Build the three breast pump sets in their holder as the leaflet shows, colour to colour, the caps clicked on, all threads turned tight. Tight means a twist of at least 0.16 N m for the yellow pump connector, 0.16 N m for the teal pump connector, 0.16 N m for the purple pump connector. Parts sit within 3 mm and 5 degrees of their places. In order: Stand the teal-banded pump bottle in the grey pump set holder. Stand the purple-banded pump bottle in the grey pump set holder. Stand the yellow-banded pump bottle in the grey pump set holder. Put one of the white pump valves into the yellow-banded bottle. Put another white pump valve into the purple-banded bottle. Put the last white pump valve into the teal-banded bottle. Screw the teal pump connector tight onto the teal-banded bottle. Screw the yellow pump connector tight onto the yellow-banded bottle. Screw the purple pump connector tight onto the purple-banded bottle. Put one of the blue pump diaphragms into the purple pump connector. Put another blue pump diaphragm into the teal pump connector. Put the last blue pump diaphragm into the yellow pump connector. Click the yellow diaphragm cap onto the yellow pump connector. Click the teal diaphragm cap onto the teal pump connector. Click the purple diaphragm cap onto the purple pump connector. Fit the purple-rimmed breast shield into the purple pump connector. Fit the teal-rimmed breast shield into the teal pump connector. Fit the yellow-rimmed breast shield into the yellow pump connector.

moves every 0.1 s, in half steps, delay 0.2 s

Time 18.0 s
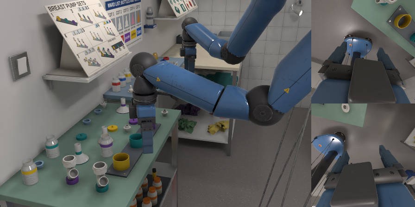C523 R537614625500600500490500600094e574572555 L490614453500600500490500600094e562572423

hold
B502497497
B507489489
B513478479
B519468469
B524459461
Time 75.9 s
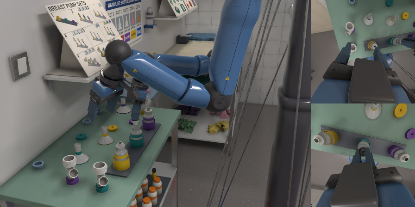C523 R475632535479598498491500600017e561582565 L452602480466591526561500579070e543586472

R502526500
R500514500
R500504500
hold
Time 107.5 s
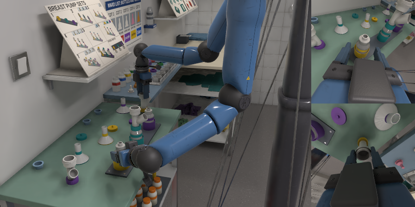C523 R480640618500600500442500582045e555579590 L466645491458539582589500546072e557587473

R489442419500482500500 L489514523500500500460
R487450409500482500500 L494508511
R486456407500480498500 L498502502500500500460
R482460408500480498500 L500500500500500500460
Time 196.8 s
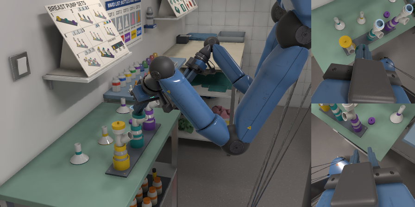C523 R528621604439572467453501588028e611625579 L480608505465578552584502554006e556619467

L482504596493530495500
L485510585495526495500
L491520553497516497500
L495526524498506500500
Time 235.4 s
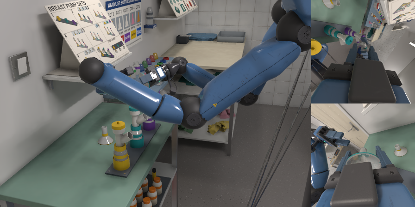C523 R474602538416524452471555579073e596622566 L462591516510552585508414551036e526598464

R552546477541538481500 L553522444469502556500
R549550479541538481500 L555520443467502554500
R537552484539536481500 L555522443465502555500
R523554493537534482500 L555522441462500553500
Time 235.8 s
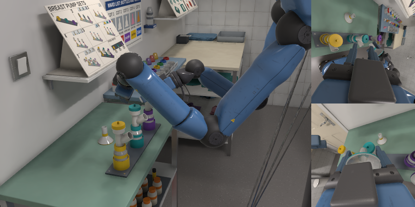C523 R485613533413547487502530595073e603624560 L473596503483567572543439567036e542611462

R508546500528526486500 L551522444461498547500
R495532503515514493500 L545526452460498543500
R491520504 L531530465470500531500
L519530482
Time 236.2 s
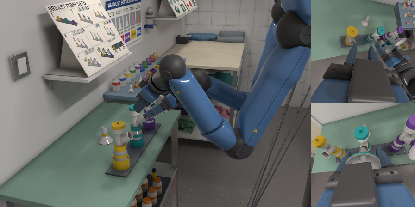C523 R490624530421557522528502596073e601623553 L485601490454572552559481578036e562621462

L507522494
L500512498500500500500
L500504500
hold
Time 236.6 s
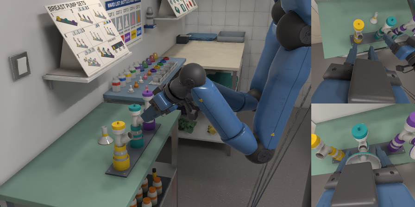C523 R489626531422557524530500595073e600622552 L490607485444571543561500580036e576625462

hold
hold
hold
R498502500
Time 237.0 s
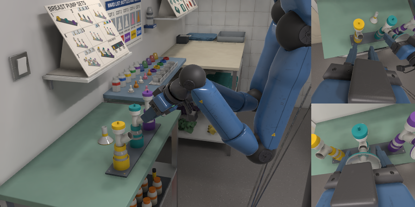C523 R489627531422557524530500596073e600622552 L490608485444571543561500579036e577625462

R494504501
R492504502
R492506502
R492506502
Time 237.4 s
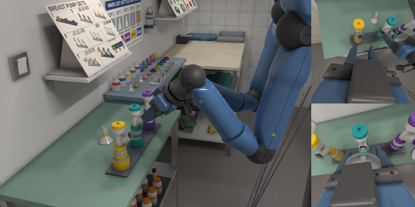C523 R488627531422557524530500596073e600622552 L490608485444571543561500579036e577625462

R492504502498500500500
R496502501492504502500
R498502500487510505500
R498502500481514506500
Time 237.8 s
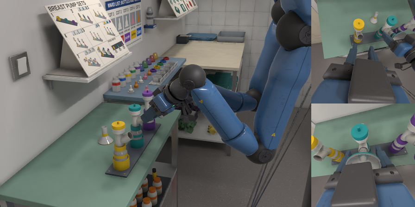C523 R487628531422558524530501595073e599622552 L490608485444571543561500579036e577625462

R498502500477518507500
R498500500475520507500
R498500500473520508500
R496502501471518508500
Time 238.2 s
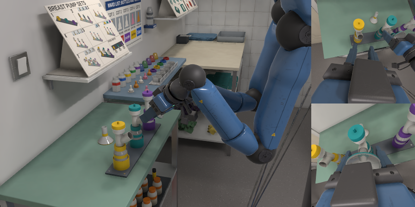C523 R486629531422557524541518590073e599622552 L490608485444571543561500579036e577625462

R494504499469518509500
R495504503475518507500
R495502503483514506500
R496502501494504501500
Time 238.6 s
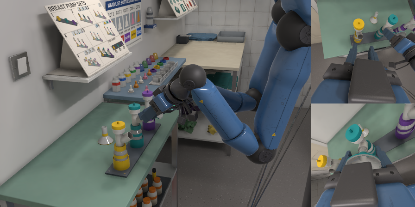C523 R486629532422557524552538577073e599622552 L490608485444570543561500579036e577625462

R492506502506494499500
R490506502515488495500
R493506504519488494500
R493504504520488496500
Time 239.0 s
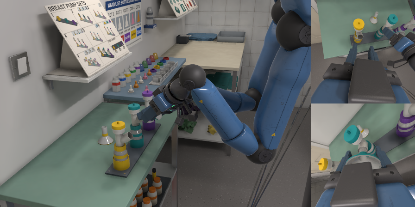C523 R484630532422557524552539576073e598622552 L490608485444571543561500579036e577625462

R491508504519486494500
R491510506517488494500
R491512506513492495500
R491514506509494496500
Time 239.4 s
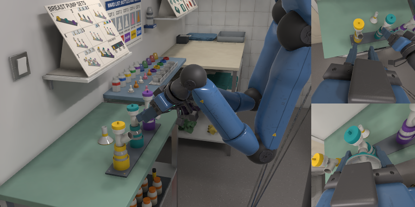C523 R483630532421557524545527585073e597621552 L491607485444570543561500579036e577625462

hold
hold
hold
R493512504507496496500
R495510503513492495500
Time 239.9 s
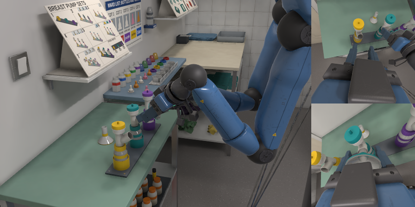C523 R483630532422557524543523587073e597621552 L491607485444570543561500579036e577625462

R497510503519486494500
R498508502527482492500
R500504500531478491500
R504500499531478491500
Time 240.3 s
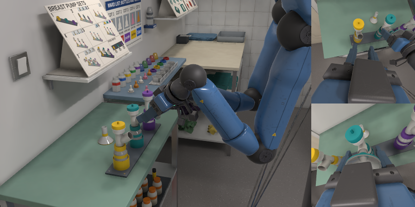C523 R483630532422557524539515591073e597621552 L490608485444570543561500579036e577625462

R508496498525480493500
R508494498521484493500
R504494499506496499500
R502498500485512505500
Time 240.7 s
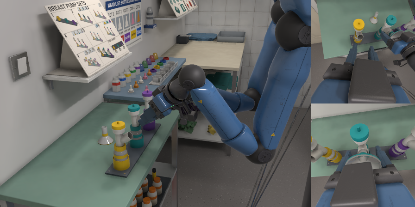C523 R483631532422557524523492597073e598622552 L490608485444571543561500579036e577625462

R500500500473520508500
R500500500471522508500
R500500500471522508500
R500500500469520509500
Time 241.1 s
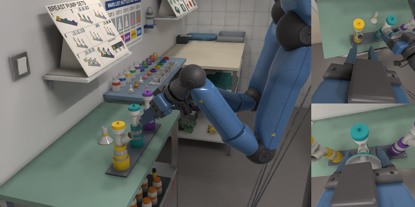C523 R484630532422557524529499596073e598622552 L490608485444571543561500579036e577625462

R500498500475516507500
R500500500486510503500
R498500500502500500500
R496502501518488496500
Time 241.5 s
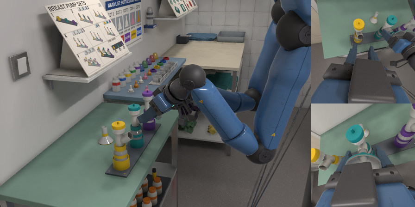C523 R484630532422557524542521588073e598622552 L490608485444571543561500579036e577625462

R496502501527480492500
R498502502531478491500
R498502500531478491500
R498502500529480492500
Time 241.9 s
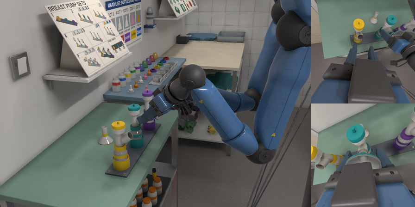C523 R483631532422557524536511593073e597622552 L490608485444571543561500579036e577625462

R498500500523484493500
R498502500517488494500
R498502500502498500500
R498500500483512506500
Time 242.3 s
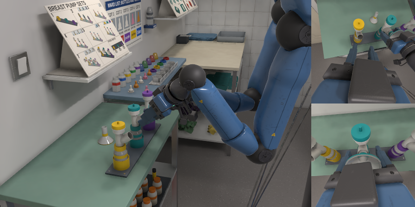C523 R483631532422557525522488597073e597621552 L490608485444571543561500579036e577625462

R498500502473520508500
R498500500471522508500
R498502500471520508500
R498502500473518508500
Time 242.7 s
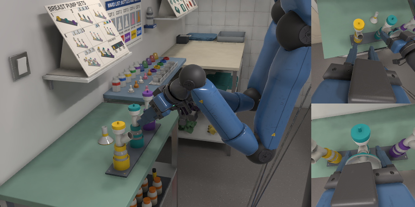C523 R482632533422557525528497596073e597621552 L490608485444571543561500579036e577625462

R500500500479516507500
R500500500487510505500
R500500500492506502500
hold
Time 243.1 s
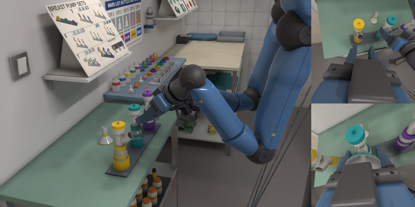C523 R482632533422557524541518589073e597621552 L490608485444571543561500579036e577625462

hold
hold
R500498500500500500517
hold
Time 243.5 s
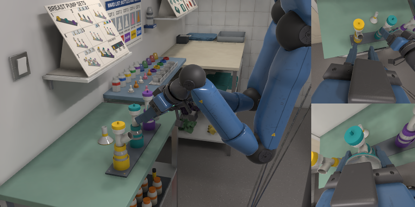C523 R482632533422558525543521588073e596621552 L490608485444571543561500579036e577625462

hold
hold
R502500500
hold
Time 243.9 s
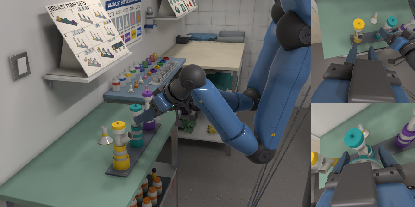C523 R482632533422558525543521588090e596621552 L490608485444571543561500579036e577625462

hold
hold
hold
hold
